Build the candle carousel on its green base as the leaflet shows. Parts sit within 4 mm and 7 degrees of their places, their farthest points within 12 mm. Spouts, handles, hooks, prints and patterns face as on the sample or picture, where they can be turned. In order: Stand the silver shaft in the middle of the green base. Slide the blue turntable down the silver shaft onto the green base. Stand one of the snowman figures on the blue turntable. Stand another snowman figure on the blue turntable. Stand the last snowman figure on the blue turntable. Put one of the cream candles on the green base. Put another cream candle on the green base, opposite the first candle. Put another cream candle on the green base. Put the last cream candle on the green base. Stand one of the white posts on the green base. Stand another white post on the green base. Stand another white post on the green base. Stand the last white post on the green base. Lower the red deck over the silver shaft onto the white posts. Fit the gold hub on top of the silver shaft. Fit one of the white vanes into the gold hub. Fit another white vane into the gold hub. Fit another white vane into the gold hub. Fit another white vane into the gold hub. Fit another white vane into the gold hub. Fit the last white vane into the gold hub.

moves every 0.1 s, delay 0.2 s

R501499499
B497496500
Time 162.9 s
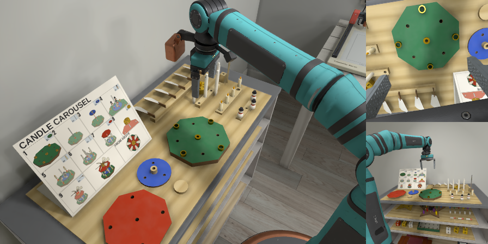C544 R520638432500600500452500412110

B489486500
B479472500
R503498500 B471462500
B469459500
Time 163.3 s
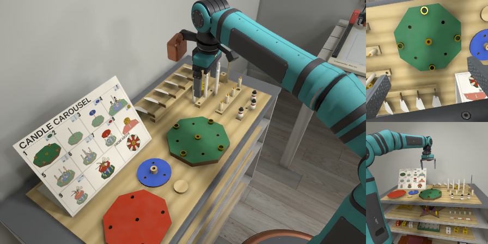C544 R524638434500600500452500412110

B472464500
B480474500
hold
hold
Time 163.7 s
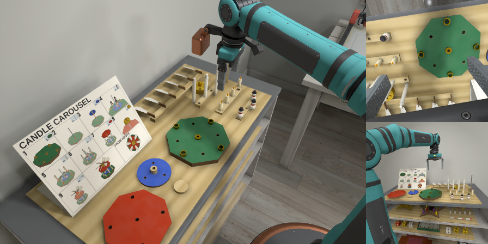C544 R542637442500600500452500412110

hold
hold
hold
hold
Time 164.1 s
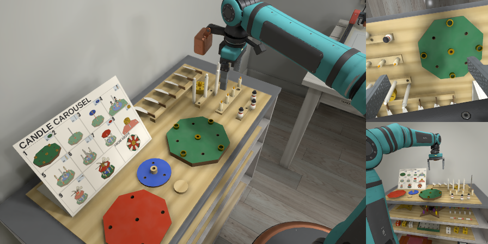C544 R543638443500600500452500412110

hold
R502500508500499500460
R504501520500499500460
R508504543500498500460
R511507562500497500460
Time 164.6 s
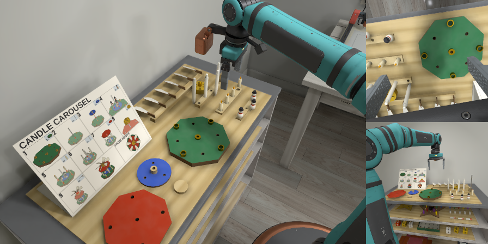C544 R543638443500600500452500412104

R513509578500496500470
R515511586500495500500
R515511589501495500500
R516511590501495500500
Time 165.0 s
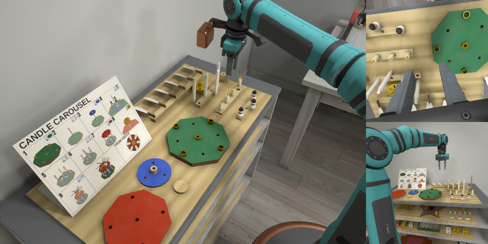C544 R546639459500600499455499411034

R516511590501495500500
R516511590501495500500
R515512589501495499500
R515513588501495499500
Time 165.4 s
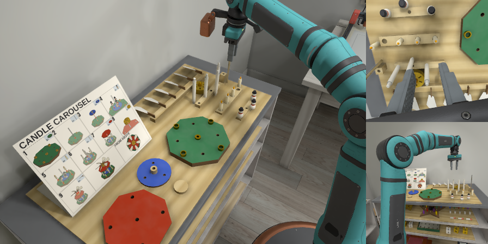C544 R551643488499600499460499408034

R515514584501495499500
R513516577500496500500
R511517557500497500500
R507516537
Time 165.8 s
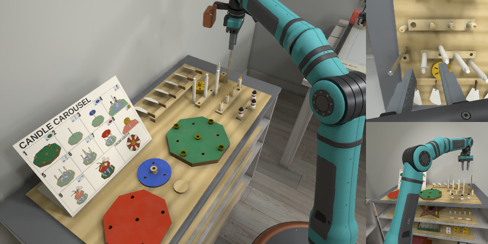C544 R555648516500600500465500406034

R504511517
hold
hold
hold
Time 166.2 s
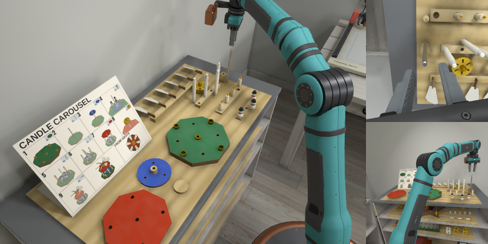C544 R558653532500600499467499405034

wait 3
R500498498
R500497497
hold
hold
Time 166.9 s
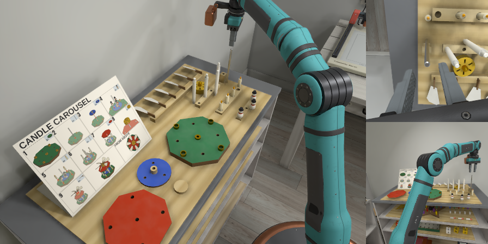C544 R558654532500600500467500405034

hold
hold
R501506499
R500515499
R500531499
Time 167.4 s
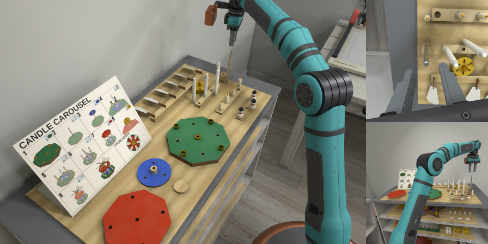C544 R558653532500600500467500405034

R500543499
R500546499
R500541499
R500527498
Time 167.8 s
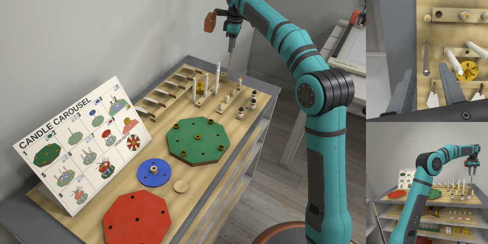C544 R558663532500600500467500405034

R501514498
hold
R501500499500499500466
hold
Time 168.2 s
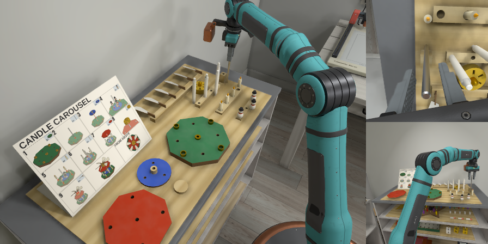C544 R558673532500600500467500405034

hold
hold
R500497498
R500492497
